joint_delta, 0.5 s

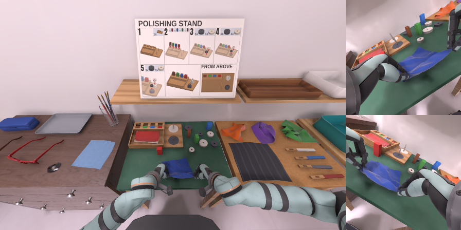R joints 31 57 -71 133 21 -73 121, 333 -110 49, 0 38 -93, 100 0 0, 0, tips 11 36 105, 15 44 106, 5 38 53. L joints 7 19 -45 124 20 -87 86, 339 26 39, 0 -34 -94, -100 0 1, 0, tips 13 -39 104, 13 -51 105, 6 -37 54. Torso joints 251. Base. Head 0 37. Camera 140 -1 641, 72 0 -69, 0 -100 0

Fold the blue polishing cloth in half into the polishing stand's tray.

R569523530529604467500500t503517494i502483493m500500500 L547476546510567429496500t500495498i500504499m500500500 B500500500
